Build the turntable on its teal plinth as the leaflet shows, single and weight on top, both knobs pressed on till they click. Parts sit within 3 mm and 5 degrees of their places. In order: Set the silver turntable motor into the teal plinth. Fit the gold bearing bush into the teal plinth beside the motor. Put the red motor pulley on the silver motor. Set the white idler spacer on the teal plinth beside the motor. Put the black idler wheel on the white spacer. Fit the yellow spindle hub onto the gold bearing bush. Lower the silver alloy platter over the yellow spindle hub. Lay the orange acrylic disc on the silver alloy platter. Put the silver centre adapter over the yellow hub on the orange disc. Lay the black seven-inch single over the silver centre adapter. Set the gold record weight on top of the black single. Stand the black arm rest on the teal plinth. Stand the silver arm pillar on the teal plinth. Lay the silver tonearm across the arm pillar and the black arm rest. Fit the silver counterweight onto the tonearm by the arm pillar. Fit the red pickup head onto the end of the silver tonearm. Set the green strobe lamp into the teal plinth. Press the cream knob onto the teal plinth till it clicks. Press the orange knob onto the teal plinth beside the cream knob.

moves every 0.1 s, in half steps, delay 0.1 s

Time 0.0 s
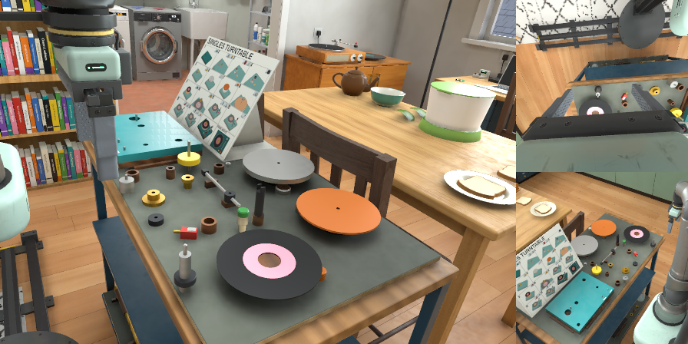C527 R455555353500600500447500585110e383468400

hold
B500496500
B500486500
B500472500
B500459500
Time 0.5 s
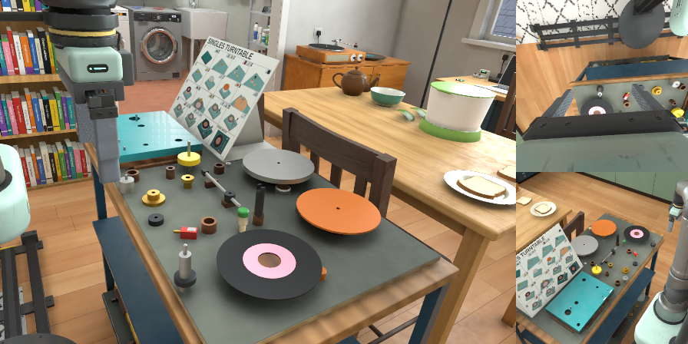C527 R457555350500600500447500585110e384468398

B500449500
B500443500
B500440499
B500440499
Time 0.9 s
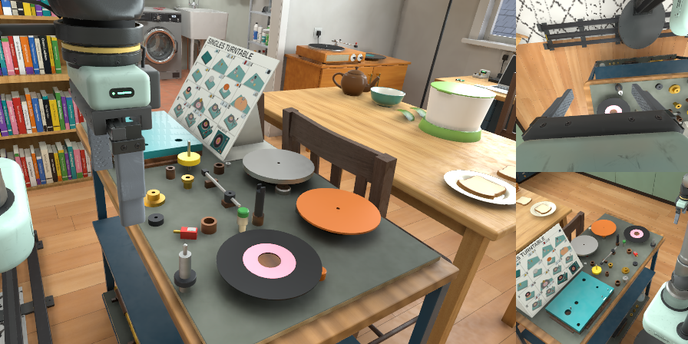C527 R470555330500600500447500585110e396468380

B500444500
B500451500
B500461500
B500473500
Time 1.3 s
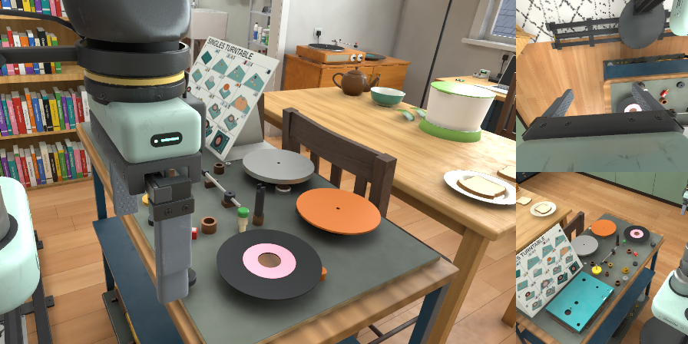C527 R482555310500600500447500585110e409468359

B500486500
hold
hold
hold
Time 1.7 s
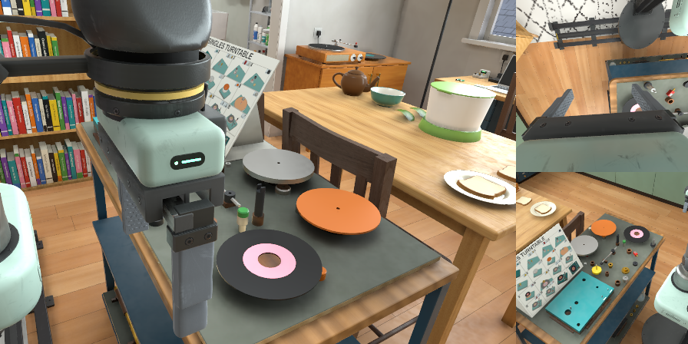C527 R485555306500600500447500585110e413468353

hold
hold
R499500503
R494496516500496500500
R486490534500490500500
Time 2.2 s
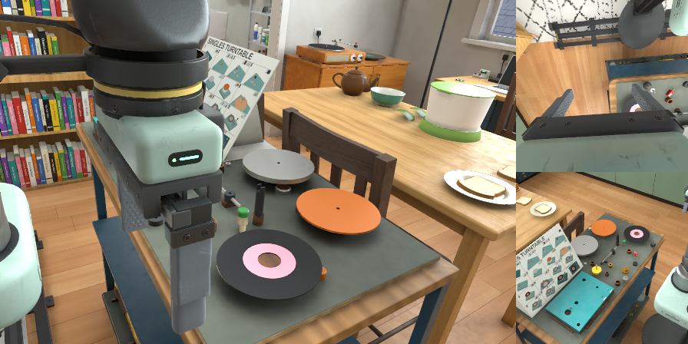C527 R485555306500600500447500585110e413468353

R477482562500484500500
R469478585500478500495
R461476606500474500500
R457480617500474500492
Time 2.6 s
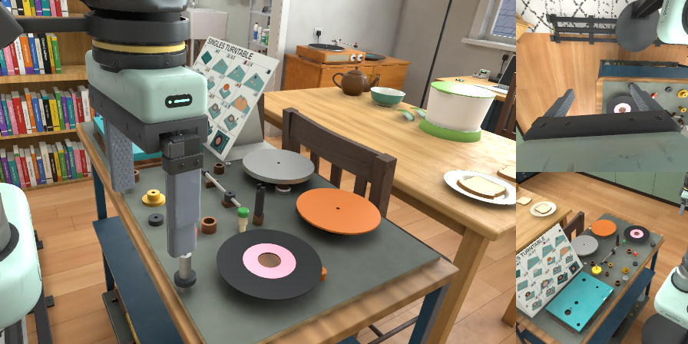C527 R479551322500600500435500576105e403466358

R454492622500476500500
R455504624501478502489
R457512623501480502500
R455516624501482502488
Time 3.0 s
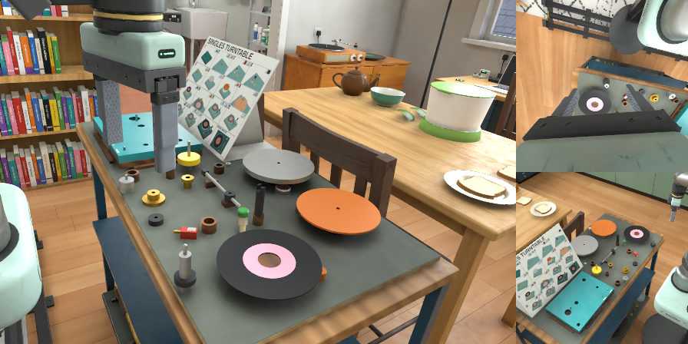C527 R469550348500600499423501563087e385467365

R454518622503484501500e451510512
R458518614503486501500
R474512572502492499500
R493504525502496499500e498500486
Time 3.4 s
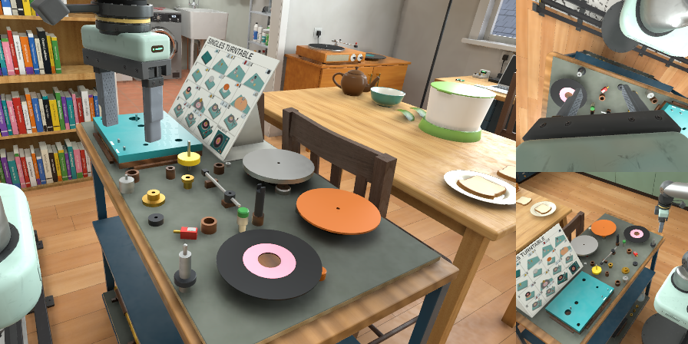C527 R460554374501600499416501554075e373469367

Re508496477
R498502512501498502488
R479508557501492502500
R462516604500486500488
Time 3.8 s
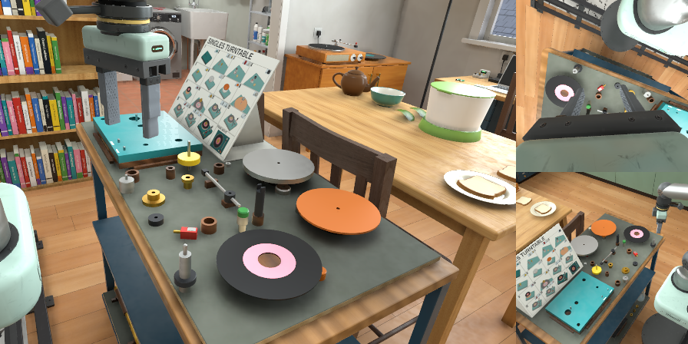C527 R458554380500600500414500551063e373468364

R456522621500484500500
R457532618502484499493
R460552611502482499500
R463570601501480502500
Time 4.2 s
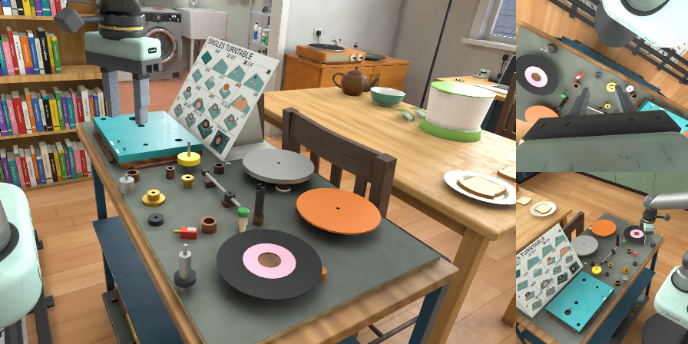C527 R450560402501600499409501541047e374468363

R469590590501480502500
R471600580502480499500
R471602575502480499500
R476596571503482501500
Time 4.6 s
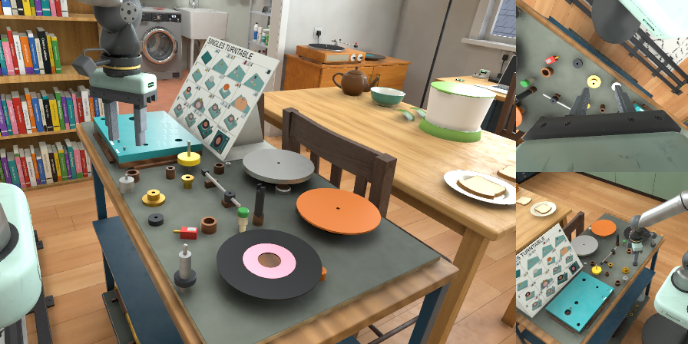C527 R442580421500600498404501527047e392466367

R480582559503486501500
R482562545503488501500
R488538529502492499500
R496520517502496499500
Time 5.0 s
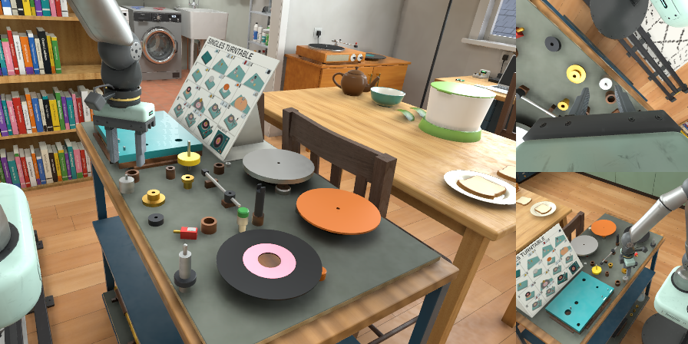C527 R438597433500600499401500516047e417470378

R499508507
hold
hold
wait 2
R495520498500498500500
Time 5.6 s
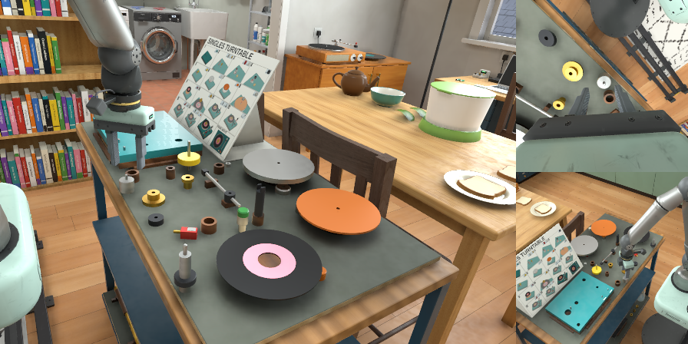C527 R438598434500600500401500516047e418470379

R489538496500496500500
R492546497
R497542499
R500526500
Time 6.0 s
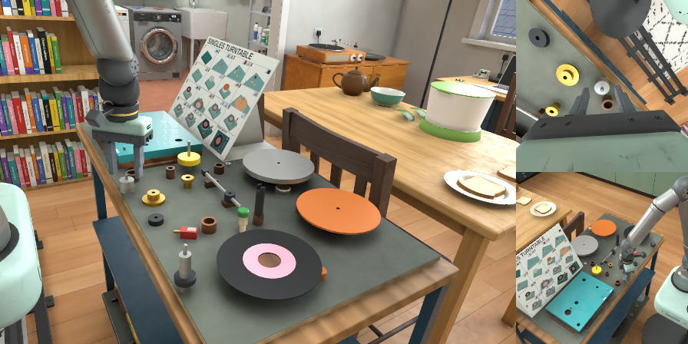C527 R436605433500600500401500514047e423472383

hold
hold
R500500500500500500460
R500500500500500500460
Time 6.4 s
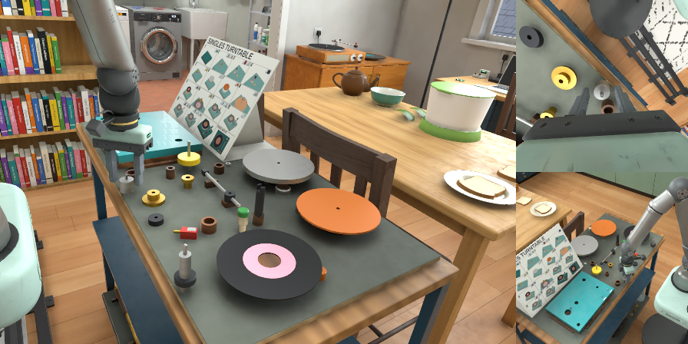C527 R436608433500600500401500514047e425474385

R500500500500500500465
hold
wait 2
R500482500
R500460500
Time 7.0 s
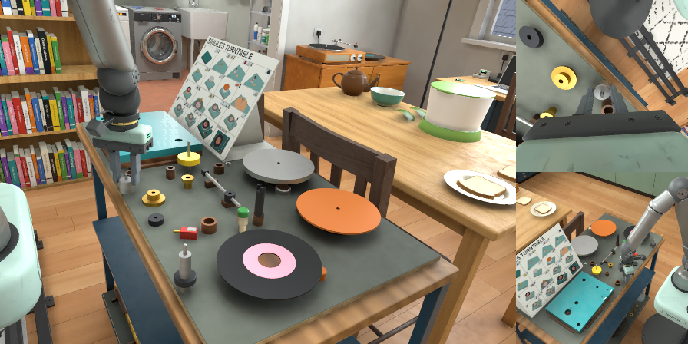C527 R436608433500600500401500514030e425474385

R499432503
R498412512
R491408541
R484420574
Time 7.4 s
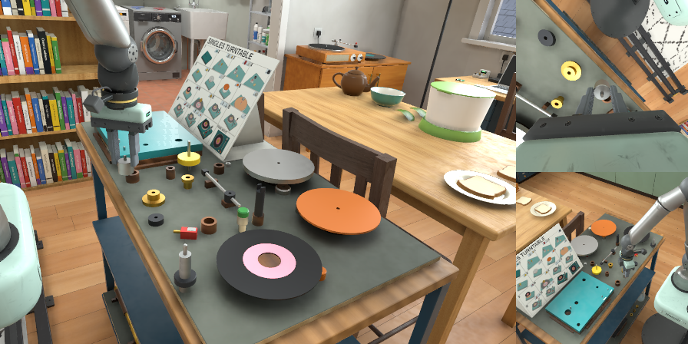C527 R436591436500600500401500514030e412468376

R477452603
R475482620
R474498627
R472500627
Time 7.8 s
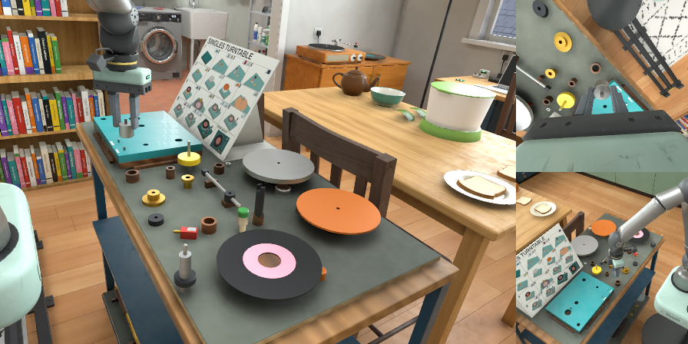C527 R431582459500600499401500514030e421473388

R472500627
R474502627
R474502627
R474500627e512566595
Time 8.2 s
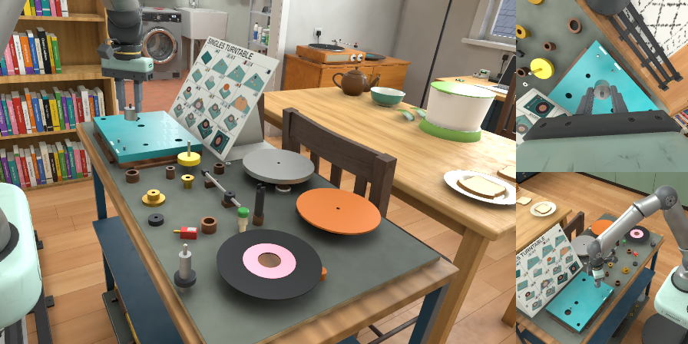C527 R425583487500600499401500514030e428485409

R472500627
R473504625
R474516618
R479532603
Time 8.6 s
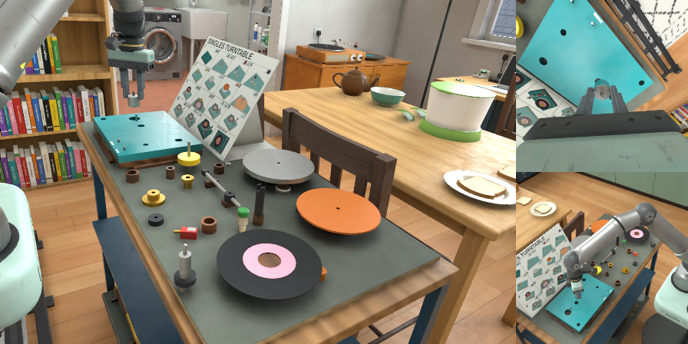C527 R419583514500600499401500514030e426502431

R483550562
R490558522
R493540499
R491520493
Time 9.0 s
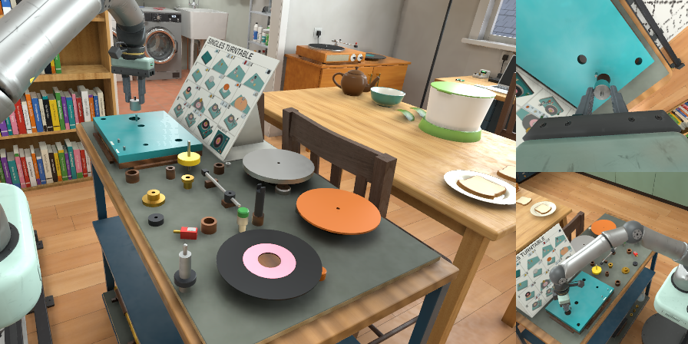C527 R416593525500600499401500514030e423511438

R494506496
hold
R500500500
hold
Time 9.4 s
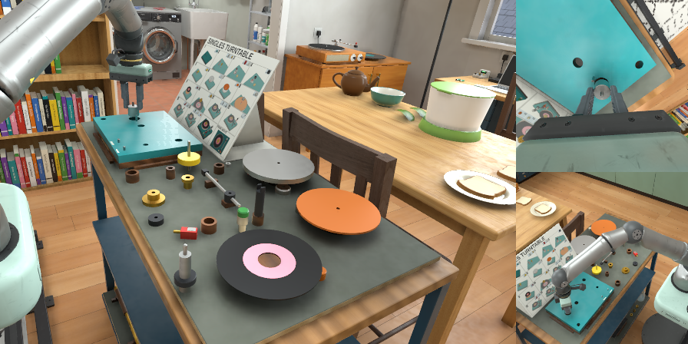C527 R414595525500600500401500514030e423511438

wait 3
R502508499
R502518499
R502524499
R500524500
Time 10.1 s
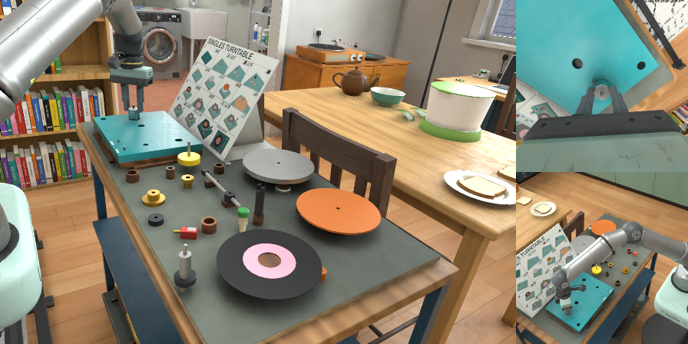C527 R414598525500600500401500514030e424512439

R500524500
R500522500
R500512500
hold
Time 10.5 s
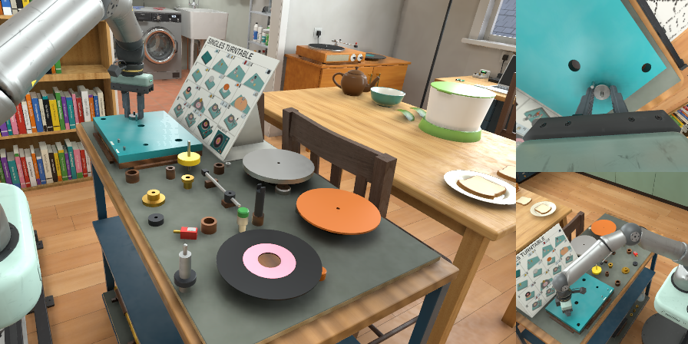C527 R414603525500600500401500514030e424514440

hold
hold
hold
R500500500500500500512
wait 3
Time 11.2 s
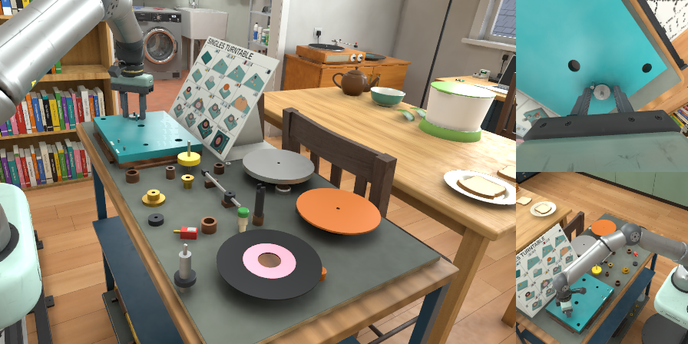C527 R414603525500600500401500514042e424514440

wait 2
R500482500
R501462497
R507446491500504500500
R514442477500510500500e511462469
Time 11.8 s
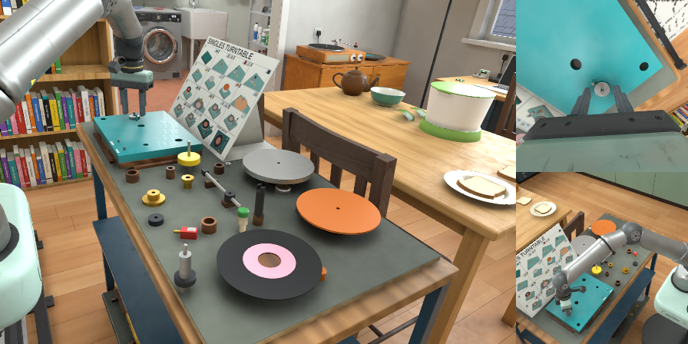C527 R415597524500600500401500514042e424510438

R536446443500524500500
R558456412500534500500
R569472396500536500500
R573488390498534501500
